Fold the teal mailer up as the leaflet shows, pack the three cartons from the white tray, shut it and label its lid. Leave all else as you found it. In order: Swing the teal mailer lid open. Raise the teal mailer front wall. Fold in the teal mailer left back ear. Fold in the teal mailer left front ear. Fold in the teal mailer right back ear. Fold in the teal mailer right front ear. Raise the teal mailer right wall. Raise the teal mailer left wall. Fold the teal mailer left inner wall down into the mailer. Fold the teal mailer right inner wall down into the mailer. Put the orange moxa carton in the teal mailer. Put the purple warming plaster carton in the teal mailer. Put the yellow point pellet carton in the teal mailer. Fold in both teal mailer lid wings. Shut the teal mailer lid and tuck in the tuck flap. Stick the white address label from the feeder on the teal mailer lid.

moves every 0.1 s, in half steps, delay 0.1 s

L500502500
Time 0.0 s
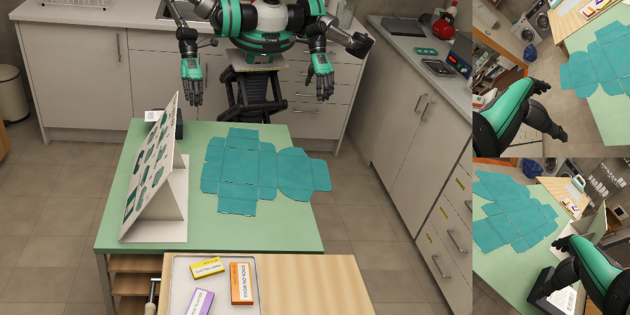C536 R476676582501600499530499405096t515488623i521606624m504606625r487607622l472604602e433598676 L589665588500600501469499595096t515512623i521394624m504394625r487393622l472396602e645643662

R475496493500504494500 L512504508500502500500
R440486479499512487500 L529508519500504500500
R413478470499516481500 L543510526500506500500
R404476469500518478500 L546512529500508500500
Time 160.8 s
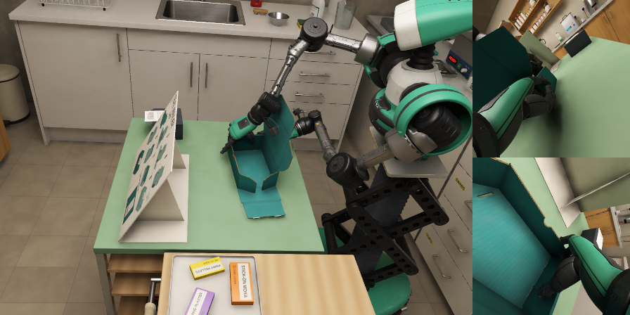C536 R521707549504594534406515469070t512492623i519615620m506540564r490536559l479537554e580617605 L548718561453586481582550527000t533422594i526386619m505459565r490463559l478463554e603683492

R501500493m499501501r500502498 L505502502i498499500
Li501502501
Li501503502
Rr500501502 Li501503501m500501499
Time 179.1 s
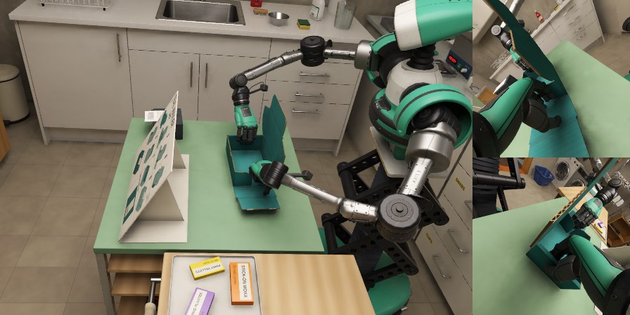C536 R528706558500600500538500408003t515538624i520558625m504555625r488551622l472554610e586637618 L543710499497597523511523403041t515481624i521425626m504425625r487424622l473423609e611659418

L495502541503502501500l499500500
Rr500496498
hold
Lm500500499
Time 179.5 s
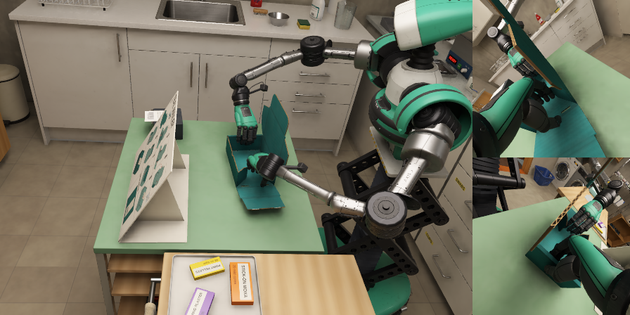C536 R528706558500600500538500408003t515538624i520557625m504555625r488552622l472554610e586637618 L541710508498597524510524403041t515481624i521426626m504425626r487424622l473423609e607661422

hold
hold
L502488462507498501500t500497500i500503500m500503500r500504500l500503500
L504474423513496501500t500492500i500509500m500508500r500509500l500508500
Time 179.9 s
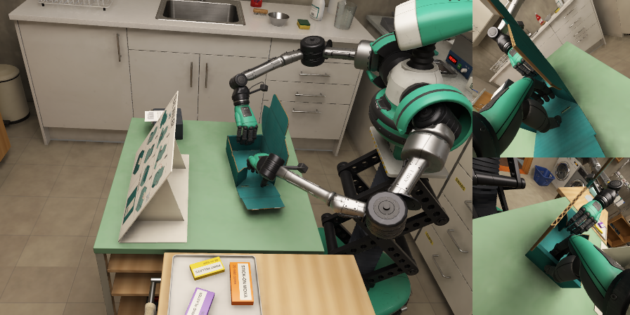C536 R528706558500600500538500408003t515538624i520558625m504555625r487552622l472554610e586637618 L541710508497597525510525404040t515481624i521426626m504425625r487424622l472423609e607661422

L504466402516496502500t500488500i500512500m500511500r500513500l500512500
L505464405518496502500t500489500i500513500m500512500r500513500l500512500
L505464405518496502500t500490500i500506500m500510500r500506499l500505500
L505468405518496502500t500497500i500505500m500505500r500505499l500505500
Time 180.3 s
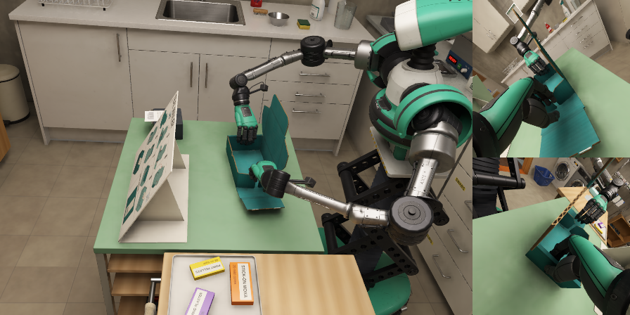C536 R528706558500600500538500408003t515538624i520558625m504555625r487552622l472554610e586637618 L542703489495593535512536407015t515469624i521439626m504438625r487439622l472436609e616656414

L506482403522498502500t500496500m500503500
L509500399527498502500t500496499i500505499
L509518399532500504500t500498500i500501500
L509534410535500506500
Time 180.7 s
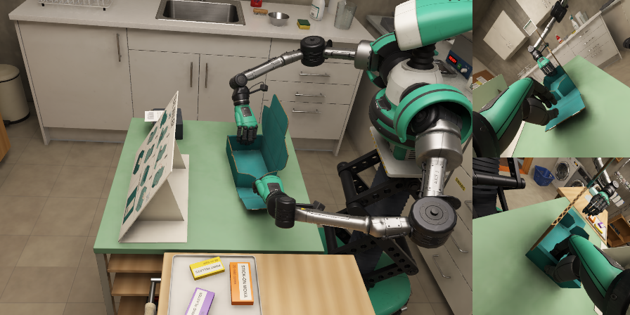C536 R528706558500600500538500408003t515538624i520558625m504555625r487552622l472554610e586637618 L544699470492586550513551415005t515463624i521444625m504442625r487442621l473440609e625651408

L506562439534500504500i500499500
L504584473529502503500
L502566495518502502500
hold
